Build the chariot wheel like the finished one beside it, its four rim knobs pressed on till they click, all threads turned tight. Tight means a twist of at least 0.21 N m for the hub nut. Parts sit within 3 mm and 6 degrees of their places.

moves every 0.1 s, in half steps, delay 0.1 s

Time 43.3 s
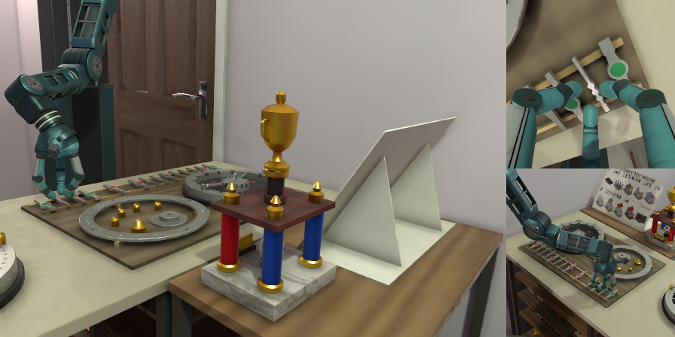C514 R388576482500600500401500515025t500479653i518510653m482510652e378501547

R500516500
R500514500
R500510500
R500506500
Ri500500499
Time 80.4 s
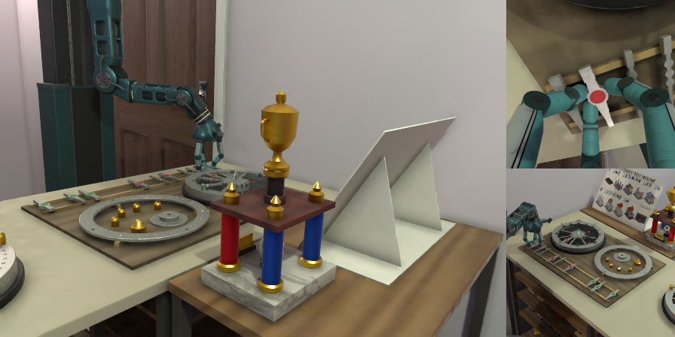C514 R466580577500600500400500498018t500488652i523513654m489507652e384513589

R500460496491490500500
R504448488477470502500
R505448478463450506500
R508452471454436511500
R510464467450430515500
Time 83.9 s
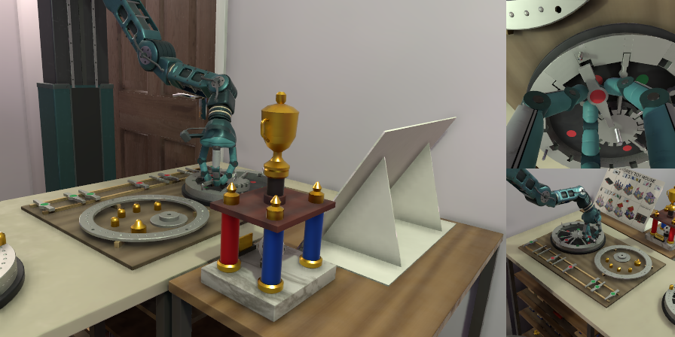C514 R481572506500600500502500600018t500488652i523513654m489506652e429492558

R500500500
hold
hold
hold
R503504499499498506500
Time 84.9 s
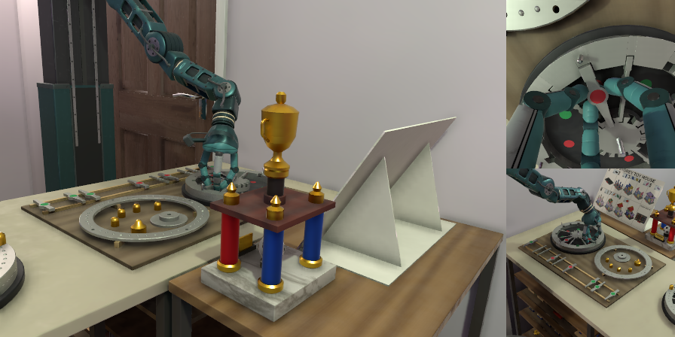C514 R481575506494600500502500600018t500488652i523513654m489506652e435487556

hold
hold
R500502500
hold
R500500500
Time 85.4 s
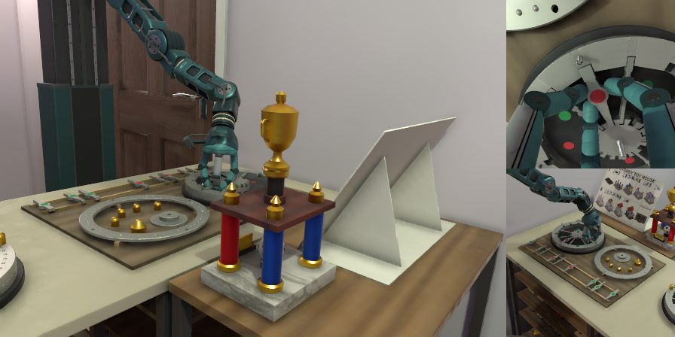C514 R481575506495600500502500600018t500488652i523513654m489506652e436485555

Rt500497500i505503500m501500501
Rt500496500i506504500
Rt500495500i506503500m502499501
Rt500499500
Rt500501500m502499500
Rt500502500i501501501m501499499
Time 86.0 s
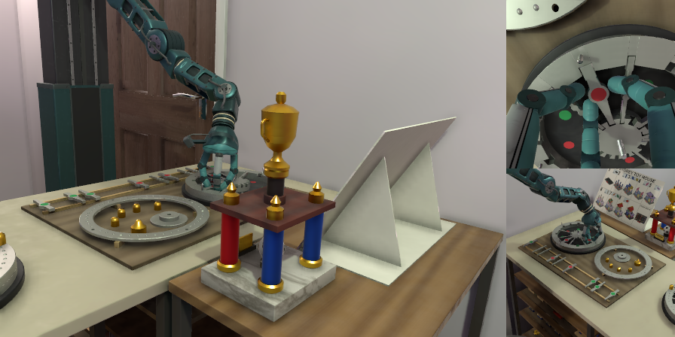C514 R481575506495600500502500600024t500483652i527516654m490506653e436485555

Rt500502500i500500501m500500498
Ri499499502m498501499
Ri498499501m498501499
Ri498499501
Ri499499500
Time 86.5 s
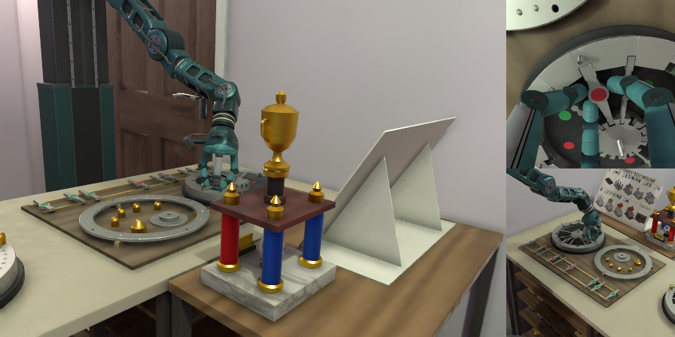C514 R481575506494600500502500600022t500486652i526515655m489506652e436485555

Ri500500499m500500501
Ri501501499m501499501
Rm503498501
R500498500
R500482500m503498500
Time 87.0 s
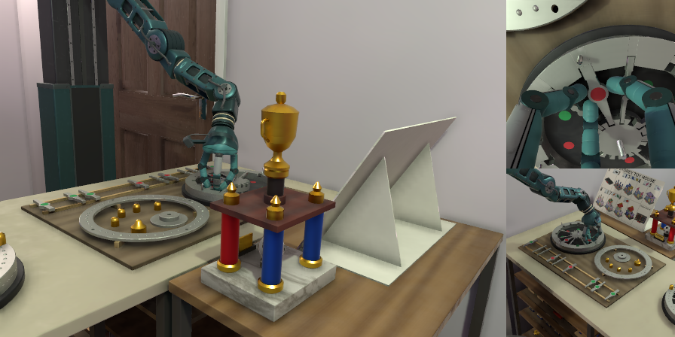C514 R481575506495600500502500600021t500486652i526515655m489506653e436485555

R495462497500504500500
R469450495500520500500m502499498
R437450491500538500500t500499500i501501499m499500499
R409468485499556502500i501501498
R393486482497570501500t500499500i502501498m498501500
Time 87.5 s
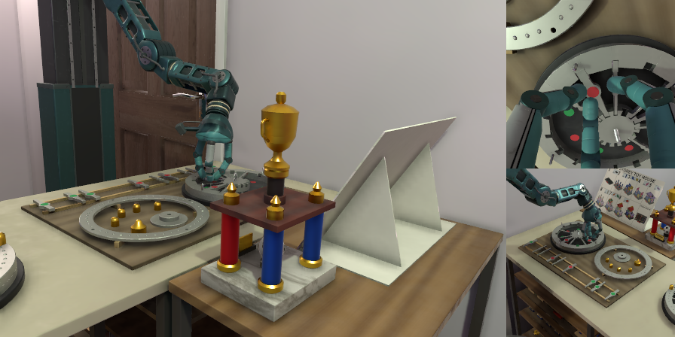C514 R475566505495600500515501599020t500486652i526515655m492505652e427494559

R383496479497576501500t500499500
R381500478497578501500
R381500478498578499500
R380500480498578499500
R380500480497576501500
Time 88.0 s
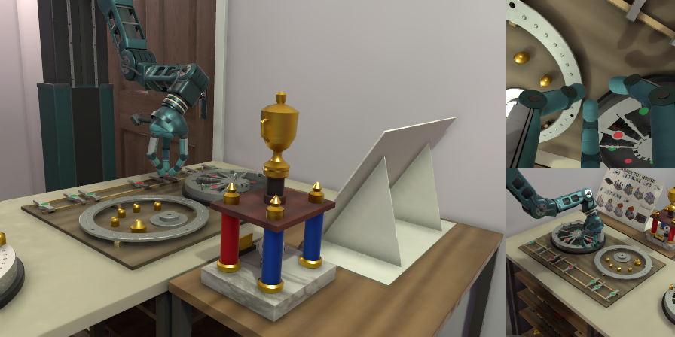C514 R448564501496600501568502573023t500484652i528516653m490506652e414501558

R382500481497576501500
R382502481498576499500
R385502480498576499500
R395512483498568499500
R407522485498560499500
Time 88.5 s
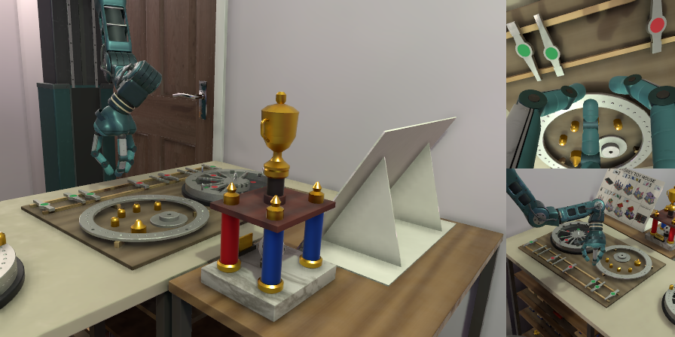C514 R415565495499600501600501506024t500484652i528516653m490506652e402503554

R432536488498544499500
R455542491498530499500
R479542496499514502500
R494536499
R500520500
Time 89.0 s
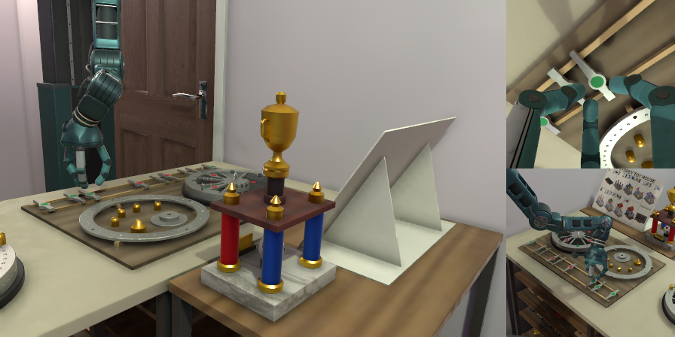C514 R399572492501600500596499470024t500484652i528516653m490506652e396501549

hold
hold
R501504503
R502510501500498500500
R502516501
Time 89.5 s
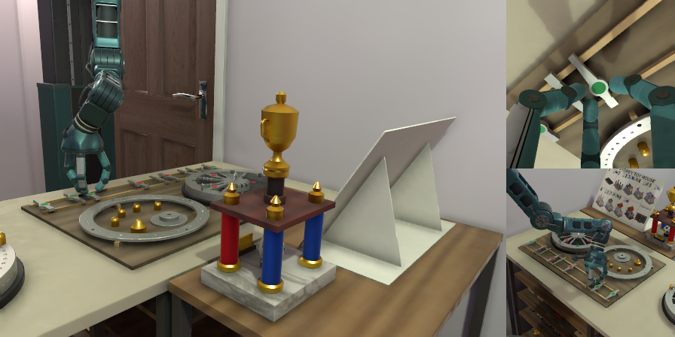C514 R398577492500600500596500470024t500484652i528516653m490506652e396501548

R500516500
R500516500
R500512500
hold
hold
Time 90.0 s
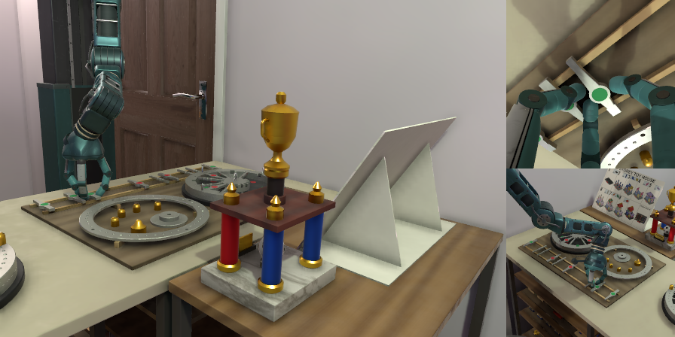C514 R398580492500600500596500471024t500484652i528516653m490506652e397500546

hold
Rt500504500i494497500
hold
Rt500503500i494497500
Ri494497500
hold
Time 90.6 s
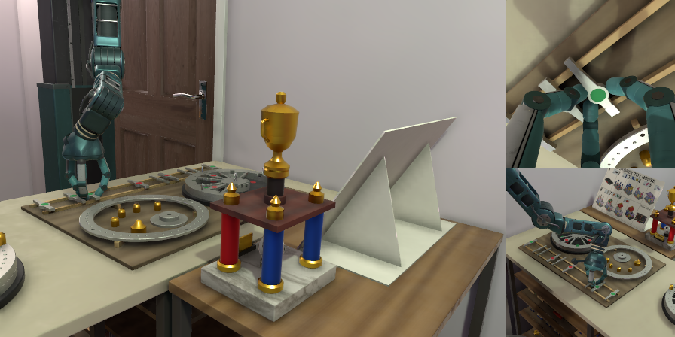C514 R399580492500600500596500471019t500487652i525514653m489506652e397500547

Rt500501500i494496500m500500501
Rt500502500i493496499
hold
Rt500503499m502499499
hold
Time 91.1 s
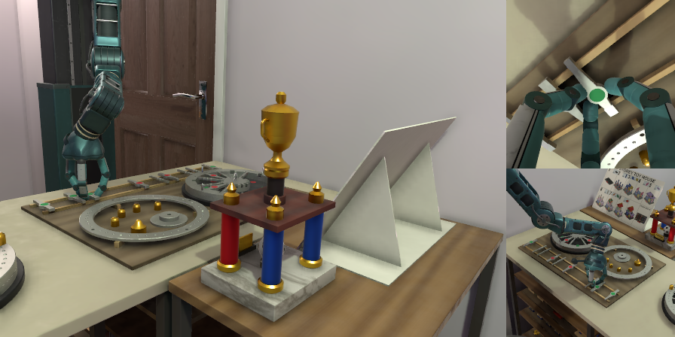C514 R399580493500600500596500471019t500487653i523513655m489507654e397500547

hold
R502480501500498500500
R509458504500492500500
R531442518500476500500
R559442534500458500500
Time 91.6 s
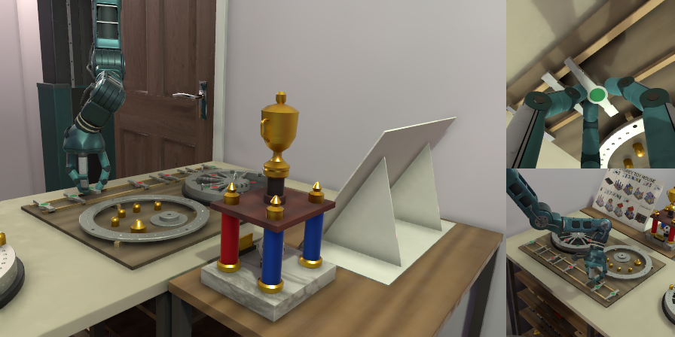C514 R400575493500600500597500475019t500488653i523514655m489506653e397501549

R585458549500440500500
R603474558500426500500
R610490562500418500500
R610496562500416500500
R610500562501418498500
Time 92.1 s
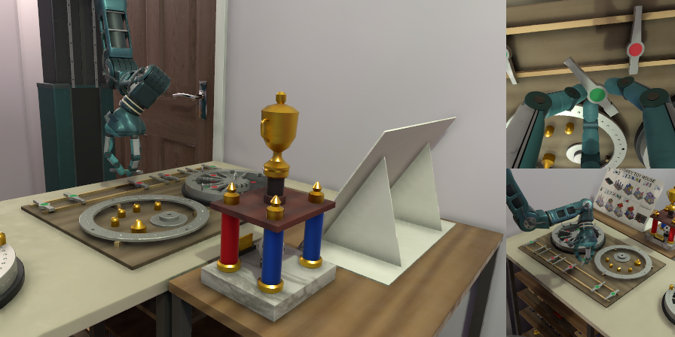C514 R424567507499600499594501535019t500488653i523514655m489506653e401507564

R610500562501418498500
R610502562501420498500
R612502563501418498500
R610500562501418498500
R610498562501418498500
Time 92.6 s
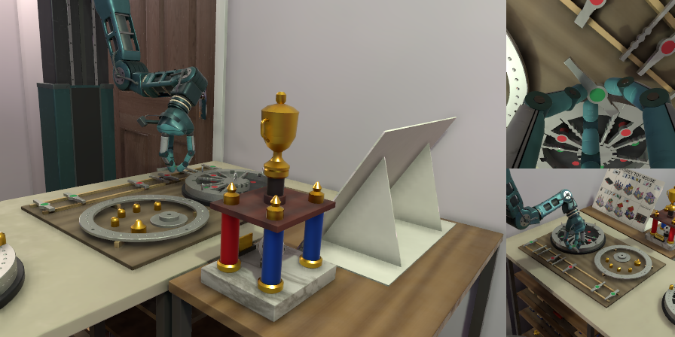C514 R453567523499600500545500589019t500488653i523514655m489506653e405508574

R610500562501420498500
R611500560501420498500
R604500557501424498500
R596502553501430498500
R580508545501442498500
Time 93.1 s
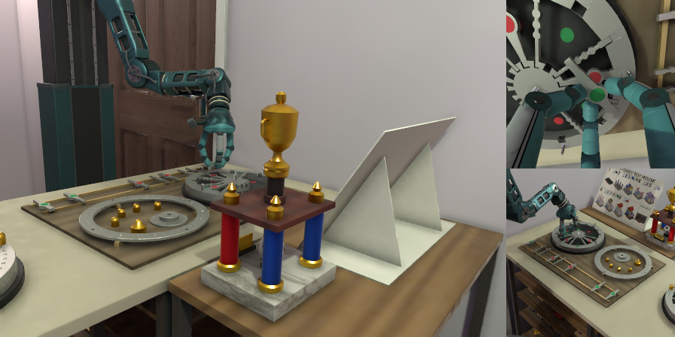C514 R480567539499600500475500597019t500488653i523514655m489506653e413506578

R562516533501454498500
R536526518501474498500
R513530506501490498500
R502520501
hold
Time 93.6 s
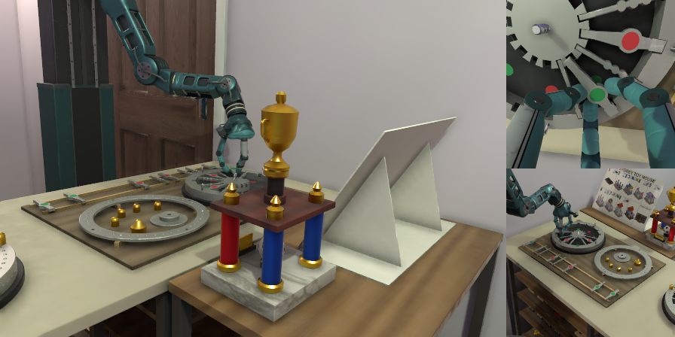C514 R491572545499600499449500586019t500488653i523514655m489506653e420504579

R501500498
hold
hold
R500502500500502504500
R502504501498504508500
R502506501
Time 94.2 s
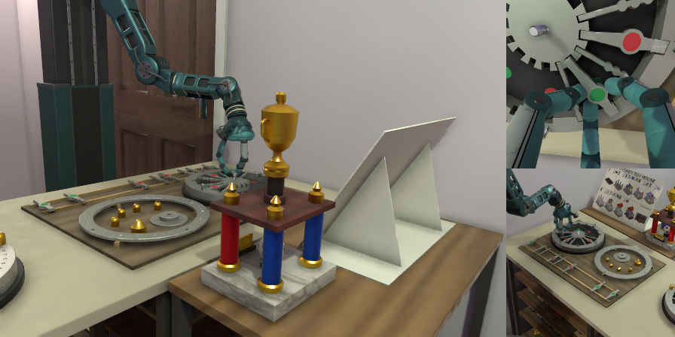C514 R492573545498600500450499587019t500488653i523514655m489506653e421503578

R500508500
R500508500
R500508500
hold
hold
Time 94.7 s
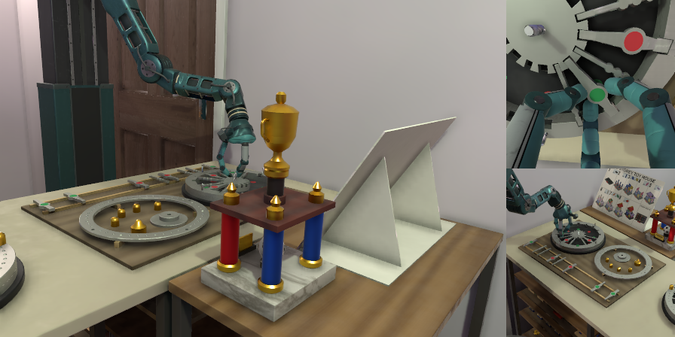C514 R492575545496600499451499587019t500488653i523514655m489506653e423502578

hold
Rt500501499i506504500m497502500
Rt500501498m495503500
hold
Rm499501500
Ri501501500m500500501
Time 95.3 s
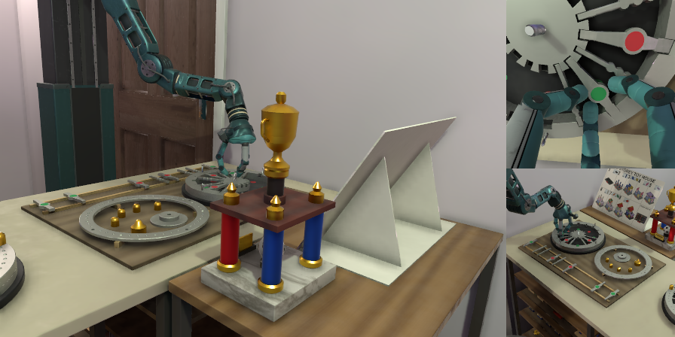C514 R492575545496600499451499587023t500488652i528516655m487508653e423502578

Rt500501501i500500501m503498501
Rt500501502i498499501m505497500
Rt500502501i497498501m503498500
Rt500500502m500500499
Rt500499501i499500500m498501500
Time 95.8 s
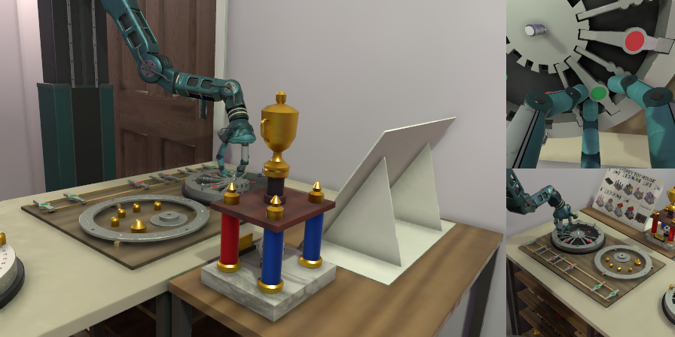C514 R492575545496600499451499587020t500489653i526515656m489506653e423502578

Rt500499499i501500499
Rt500499497
R500496500t500500496
R498480499500504500500t500500498
R496462496504510497500t500501500
R483458489511532492500t500500502i501501499m499501500
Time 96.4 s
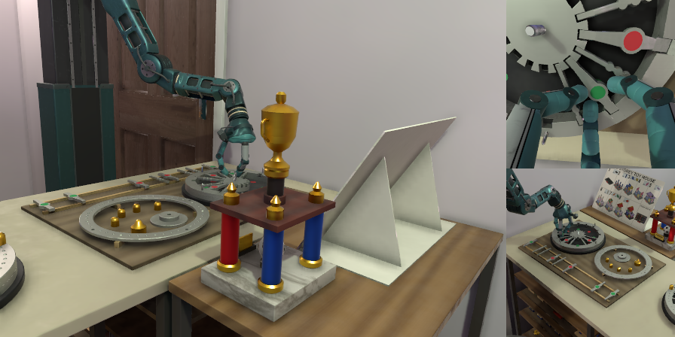C514 R492574545496600499452499588022t500487651i527515655m488507653e423502578

R467466481520556488500
R454480475526576484500t500500501i502501498m499501499
R452490471530584481500
R448498469530588481500
R446500470529588483500
